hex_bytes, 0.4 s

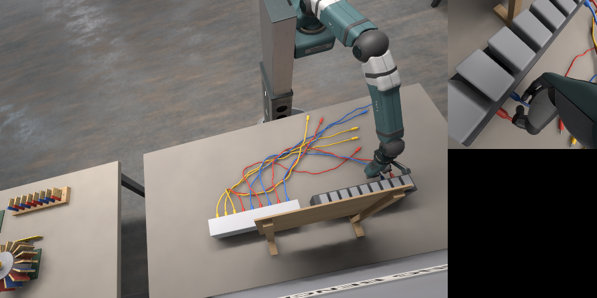R 479 1138 376, 61 79 5, -78 61 -16, 5, tips 17 32 107, 18 62 108, 7 44 71. Base. Camera 2004, -17 89 43, 98 18 0

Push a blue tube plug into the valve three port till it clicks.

7FB7EF7AD800800800F0380481D8058037F78018007FA814800800800
